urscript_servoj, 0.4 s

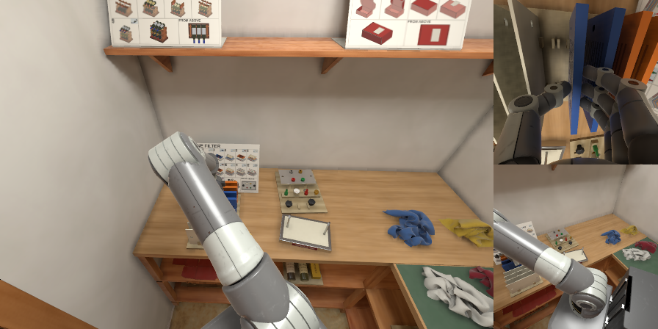R joints -8 57 -29 91 27 39 -11, 681 -154 1003, 13 -10 -99, 80 -58 16, 15, tips 0 -20 176, 30 18 178, 0 18 177, -30 18 178. Torso joints 975. Base. Head -35 41. Camera 9 109 1852, 62 -43 -66, -57 -82 0
servoj([-0.1396, 0.9877, -0.5000, 1.5808, 0.4640, 0.6737, -0.1975])
rq_move(231)
set_thumb([0.000, -0.020, 0.176])
set_index([0.030, 0.018, 0.178])
set_middle([0.000, 0.018, 0.177])
set_ring([-0.030, 0.018, 0.178])
set_torso([0.975])
set_base([0.000, 0.000, 0.0000])
set_head([-0.6044, 0.7200])

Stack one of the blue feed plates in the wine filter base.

servoj([-0.1362, 0.9900, -0.4999, 1.5757, 0.4623, 0.6771, -0.1992])
rq_move(242)
set_thumb([0.000, -0.014, 0.175])
set_index([0.030, 0.015, 0.178])
set_middle([0.000, 0.016, 0.177])
set_ring([-0.030, 0.013, 0.177])
set_base([0.000, 0.000, -0.0002])
